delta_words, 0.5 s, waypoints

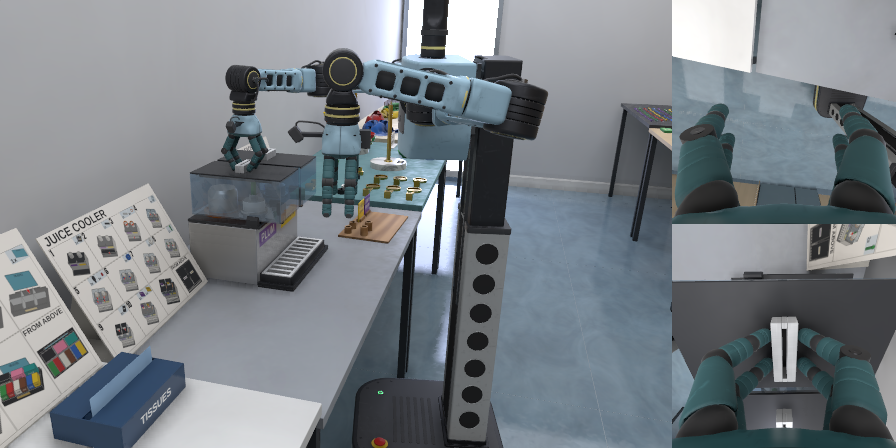R -233 369 1521, -1 100 0, -96 -1 27, 26, tips 19 -20 130, 19 22 130, -19 23 131, -19 -20 130. L 13 300 998, 0 100 0, 8 0 100, 112, tips 19 66 131, 19 -66 131, -19 -66 131, -19 66 131. Base. Camera 677, 1 33 94, 100 -2 0

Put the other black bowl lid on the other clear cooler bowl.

R right 2 up 18 away 2 cw 1 close 2t500500501i500496500m500497500r500501501 L right 0 B500500500
